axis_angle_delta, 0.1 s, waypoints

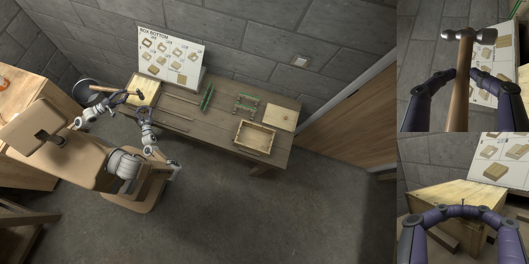R 424 -69 82, 82 57 0, 57 -82 0, 0, tips 0 -7 130, 0 5 131. L 405 -23 256, 78 -60 14, 6 -14 -99, 15, tips 0 17 145, 0 -15 146. Base. Camera -16 -629 1385, 29 12 -95, 35 -94 -1

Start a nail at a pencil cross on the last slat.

right position: 0.0 0.0 -0.1; rotation: -0.05 -0.99 0.15 0.3; thumb: 0.0 0.2 -0.2; index: 0.0 -0.5 -0.3
left position: 0.0 0.0 0.1; rotation: 1.00 -0.03 -0.01 0.4; gripper: 0.0; thumb: 0.0 -2.8 -1.4; index: 0.0 3.8 -2.3
base: 0.0 0.0 0.0
